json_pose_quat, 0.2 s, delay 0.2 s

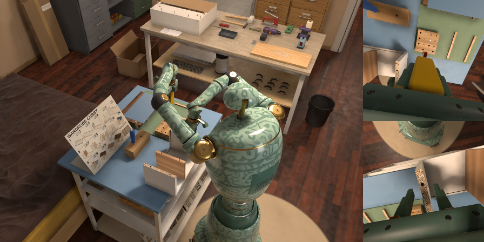R 351 102 194, 1 2 -100, -51 86 1, 44. L 579 120 322, 3 2 -100, 47 -88 -1, 42. Base. Camera -724 870 1562, 61 -39 -69, -54 -84 0
{"right": {"position": [0.351, 0.102, 0.194], "rotation": [0.009, -0.265, 0.964, 0.007], "gripper": 0.044}, "left": {"position": [0.579, 0.120, 0.322], "rotation": [0.007, -0.970, -0.241, -0.018], "gripper": 0.042}, "base": [0.000, 0.000, 0.000]}

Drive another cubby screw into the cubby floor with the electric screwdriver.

{"left": {"position": [0.543, 0.182, 0.398], "rotation": [0.008, -0.970, -0.241, -0.016], "gripper": 0.001}}
